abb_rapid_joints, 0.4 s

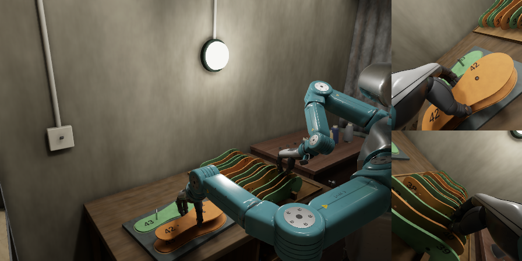R joints 122 7 -114 129 65 -99 138, 418 -64 102, 17 -13 -98, 93 -30 21, 2, tips 15 38 125, 25 54 127, 7 55 126. L joints 75 67 -65 90 82 -55 6, 573 374 69, -2 -8 -100, -96 29 0, 63, tips 16 -5 125, 24 -86 126, 6 -81 125. Torso joints 266. Base. Camera 115 996 614, 55 -78 -30, -81 -58 0
T_ROB_R: MoveAbsJ [121.7,7.2,-114.1,129.1,64.7,-99.2,138.5], vmax, fine, tool0;
T_ROB_R: g_MoveTo 1.7;
T_ROB_R: Set_thumb [15.2,37.8,124.7];
T_ROB_R: Set_index [24.7,54.4,126.5];
T_ROB_R: Set_middle [6.5,54.6,126.0];
T_ROB_L: MoveAbsJ [74.8,66.9,-65.1,90.3,82.0,-55.0,5.6], vmax, fine, tool0;
T_ROB_L: g_MoveTo 63.3;
T_ROB_L: Set_thumb [15.7,-5.1,124.7];
T_ROB_L: Set_index [23.8,-86.0,125.5];
T_ROB_L: Set_middle [6.4,-80.7,125.0];
Set_torso [265.9];
Set_base [0.0,0.0,0.0];

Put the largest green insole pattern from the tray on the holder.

T_ROB_R: MoveAbsJ [121.6,7.3,-114.2,129.1,64.6,-99.1,138.4], vmax, fine, tool0;
T_ROB_R: g_MoveTo 0.0;
T_ROB_R: Set_thumb [17.0,53.4,118.0];
T_ROB_R: Set_index [22.3,45.8,122.4];
T_ROB_R: Set_middle [5.6,47.7,121.5];
T_ROB_L: MoveAbsJ [74.3,66.8,-65.2,90.2,81.8,-54.4,5.6], vmax, fine, tool0;
T_ROB_L: g_MoveTo 48.3;
T_ROB_L: Set_thumb [16.1,-20.9,124.5];
T_ROB_L: Set_index [23.0,-78.9,125.4];
T_ROB_L: Set_middle [6.1,-72.6,123.3];
